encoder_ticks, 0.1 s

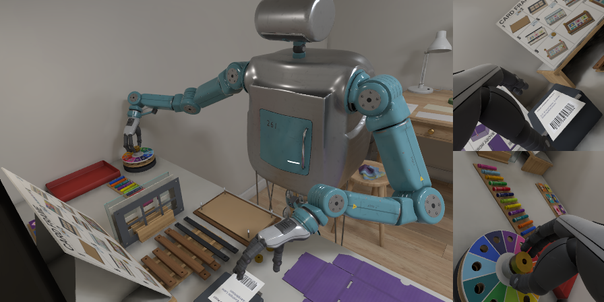R joints 14 59 39 44 71 -90 -82, 320 -695 914, 0 0 -100, 90 44 0, 39, tips 15 20 124, 24 73 125, 7 74 125. L joints 7 32 -17 125 11 -51 23, 496 198 948, 46 -12 -88, -85 23 -48, 96, tips 15 12 123, 21 -106 124, 4 -106 125. Torso joints 344. Base. Camera 849 511 1496, -60 -66 -46, -71 70 -8
2208,2720,2496,2548,2858,1022,1113,39,15,20,124,24,73,125,7,74,125,2132,2412,1852,3473,2178,1473,2306,96,15,12,123,21,-106,124,4,-106,125,344,0,0,2048

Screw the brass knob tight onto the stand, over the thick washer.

2191,2712,2512,2567,2857,1026,1129,34,15,23,124,24,70,125,7,70,125,2132,2413,1852,3474,2178,1473,2306,96,15,12,123,21,-106,124,4,-106,125,344,0,0,2048
